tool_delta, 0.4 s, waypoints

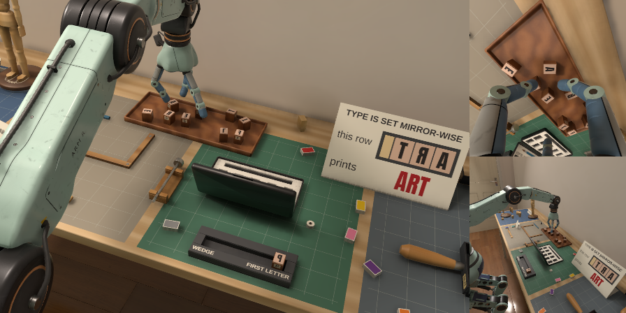R -97 628 964, 0 100 0, 99 0 12, 95, tips 0 -27 147, 23 13 146, -98 56 127. Base. Camera 694, 5 64 76, 100 -7 0

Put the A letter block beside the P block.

R517493517501501502501t500500499i500500500m500500499
